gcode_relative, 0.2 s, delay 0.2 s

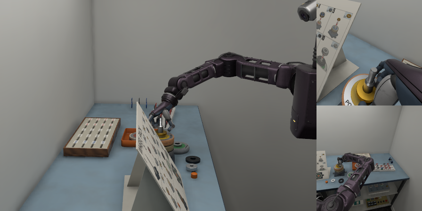R 575 -27 1022, -20 42 -88, 90 43 0, 36, tips 12 6 94, 13 73 95, 5 36 62, -8 34 54, -18 33 49. Base. Camera 385 1322 1492, 14 -95 -26, -99 -15 2

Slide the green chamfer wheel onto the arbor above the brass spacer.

G91 G1 X-2.4 Y-6.8 Z31.2 A0.0 B0.0 C-0.6 S35.5
M100 (thumb) -0.3 1.7 0.1
M100 (index) 0.0 -0.9 0.0
